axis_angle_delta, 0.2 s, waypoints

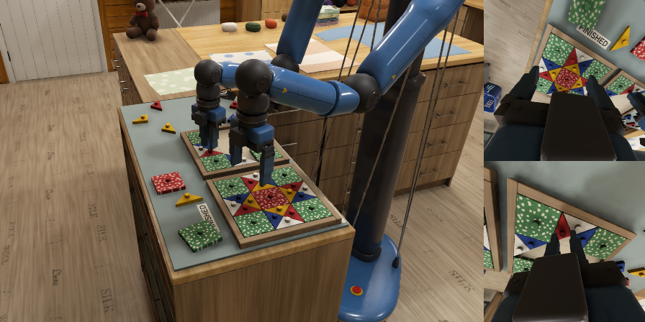R 526 -195 941, 0 0 -100, 25 -97 0, 23. L 632 118 1052, 0 0 -100, 0 -100 0, 94. Base. Camera 1186 752 1610, -54 -65 -54, -77 63 2

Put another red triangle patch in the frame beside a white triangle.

right position: -0.3 -2.8 0.9; rotation: -0.14 -0.54 -0.83 0.7
left position: 0.0 0.0 0.0
base: 0.0 0.0 0.0
